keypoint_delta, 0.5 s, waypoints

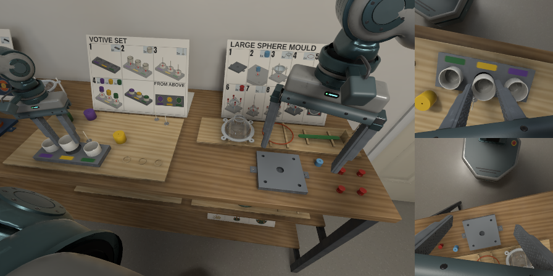R 187 311 260, 0 100 0, -88 0 47, 128. L -461 473 447, 0 100 0, -98 0 -21, 47. Base. Camera 1408, 0 72 69, 100 0 0

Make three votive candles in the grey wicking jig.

R500500500501501500501500500 L499519501504500500496501498 B500500500
